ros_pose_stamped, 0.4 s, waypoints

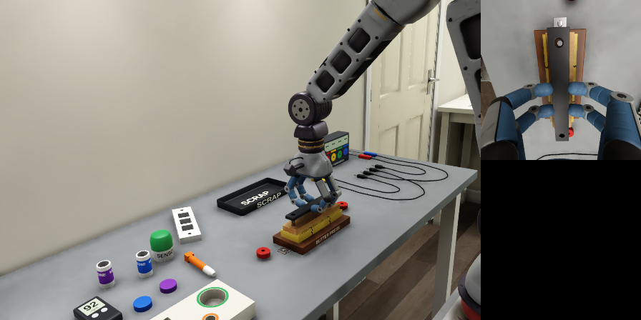R 716 30 67, 0 0 -100, 100 0 0, 19, tips 18 -18 129, 18 17 129, -18 17 129, -18 -17 129. Base. Camera 189 740 483, 70 -64 -30, -69 -72 -7
pose: {position: {x: 0.7157, y: 0.0301, z: 0.0674}, orientation: {x: -0.706, y: -0.708, z: 0.002, w: 0.001}}
gripper: {position: 0.0188}
thumb: {thumb_x: 0.0180, thumb_y: -0.0176, thumb_z: 0.1291}
index: {index_x: 0.0184, index_y: 0.0172, index_z: 0.1290}
middle: {middle_x: -0.0184, middle_y: 0.0173, middle_z: 0.1291}
ring: {ring_x: -0.0184, ring_y: -0.0174, ring_z: 0.1292}
base: {forward: 0.0000, left: 0.0000, turn_left: 0.000}

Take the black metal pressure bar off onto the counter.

pose: {position: {x: 0.7157, y: 0.0301, z: 0.0780}, orientation: {x: -0.706, y: -0.708, z: 0.003, w: 0.002}}
gripper: {position: 0.0040}
thumb: {thumb_x: 0.0179, thumb_y: -0.0075, thumb_z: 0.1230}
index: {index_x: 0.0184, index_y: -0.0007, index_z: 0.1190}
middle: {middle_x: -0.0184, middle_y: 0.0004, middle_z: 0.1191}
ring: {ring_x: -0.0184, ring_y: 0.0007, ring_z: 0.1192}
base: {forward: 0.0000, left: -0.0011, turn_left: 0.000}
